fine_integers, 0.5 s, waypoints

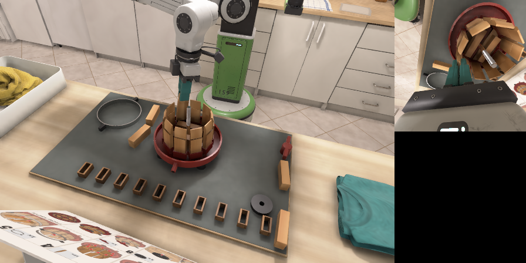R 689 -77 169, 4 -7 -100, 84 55 0, 7. Base. Camera 1292 97 614, -71 -15 -69, -24 97 5
68862,-7680,16880,14573,26978,-687,680,0,0,0

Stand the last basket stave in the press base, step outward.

68690,-7551,16135,14666,27133,-567,0,-5,-41,-1
